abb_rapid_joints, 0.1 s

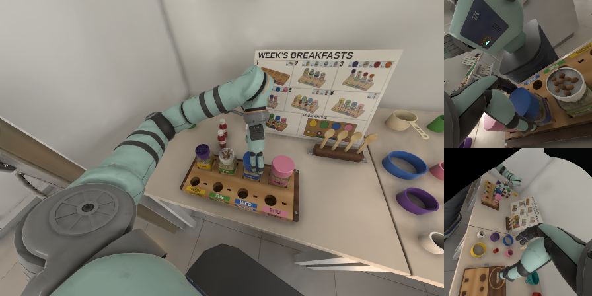R joints 123 91 -83 42 -111 151 46, 466 -515 1185, 0 0 -100, 39 92 0, 64, tips 12 1 105, 18 78 105, 4 78 105. L joints 68 51 -39 105 160 -127 -29, 413 137 908, 0 -1 -100, 81 58 -1, 64, tips 12 -1 105, 18 -77 105, 3 -78 105. Torso joints 169. Base. Head 33 40. Camera 179 45 1278, 48 42 -77, 53 -84 -12
T_ROB_R: MoveAbsJ [123.4,91.0,-83.4,42.0,-111.4,150.6,46.1], vmax, fine, tool0;
T_ROB_R: g_MoveTo 64.0;
T_ROB_R: Set_thumb [12.3,1.2,104.8];
T_ROB_R: Set_index [18.3,77.7,105.5];
T_ROB_R: Set_middle [3.8,77.8,105.2];
T_ROB_L: MoveAbsJ [67.7,51.1,-39.2,105.3,159.6,-127.4,-29.4], vmax, fine, tool0;
T_ROB_L: g_MoveTo 63.8;
T_ROB_L: Set_thumb [12.5,-1.2,104.6];
T_ROB_L: Set_index [17.8,-77.4,105.3];
T_ROB_L: Set_middle [3.2,-77.9,105.1];
Set_torso [169.3];
Set_base [0.0,0.0,0.0];
Set_head [33.1,40.2];

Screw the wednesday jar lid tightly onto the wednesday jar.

T_ROB_R: MoveAbsJ [123.4,91.0,-83.4,42.0,-111.5,150.6,46.1], vmax, fine, tool0;
T_ROB_R: g_MoveTo 64.1;
T_ROB_R: Set_thumb [11.8,1.3,104.8];
T_ROB_R: Set_index [18.4,77.9,105.4];
T_ROB_L: MoveAbsJ [63.1,53.4,-34.4,109.5,150.8,-117.6,-23.0], vmax, fine, tool0;
T_ROB_L: g_MoveTo 64.3;
T_ROB_L: Set_thumb [12.6,-0.5,104.6];
T_ROB_L: Set_index [17.8,-77.1,105.3];
T_ROB_L: Set_middle [3.2,-78.2,105.1];
Set_base [0.0,-0.1,0.0];
